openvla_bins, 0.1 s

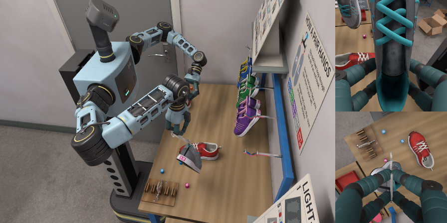R 41 70 925, 7 67 74, 61 -62 50, 0, tips 19 -5 131, 19 7 130, -19 7 130, -19 -6 130. L 98 -81 1274, -35 92 -15, -88 -28 39, 33, tips 18 26 129, 19 -24 130, -19 -22 129, -19 25 129. Base. Camera 1835, -12 -73 -67

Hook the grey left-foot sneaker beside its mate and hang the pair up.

128 128 128 128 128 128 0 128 128 128 128 128 128 128 128 128 128 128 128 120 133 112 112 149 130 42 128 128 128 128 128 128 128 128 128 128 128 128 128 128 128
